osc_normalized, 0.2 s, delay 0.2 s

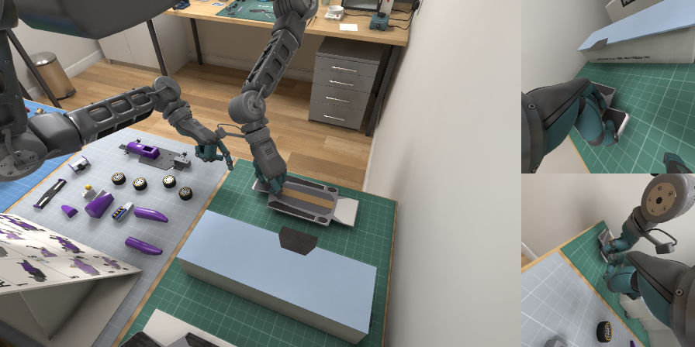R 117 -24 909, 18 -42 -89, 98 5 18, 0, tips 33 78 95, 29 110 121, 6 40 64, -10 38 58. L 289 -9 876, 1 0 -100, -84 54 0, 16, tips 17 -25 106, 17 -68 108, 6 -44 74, -10 -40 66. Base. Camera 468 -461 1470, -27 62 -74, 92 38 -2

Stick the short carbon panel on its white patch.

[0.000, 0.000, 0.000, 0.000, 0.000, 0.000, 1.00, 0.000, 0.000, 0.000, 0.000, 0.000, 0.000, 0.000, 0.000, 0.000, 0.000, 0.000, 0.000, -0.022, 0.010, -0.001, 0.000, 0.000, 0.000, 0.67, 0.000, 0.000, 0.000, 0.000, 0.000, 0.000, 0.000, 0.000, 0.000, 0.000, 0.000, 0.000, 0.000, 0.000, 0.000]
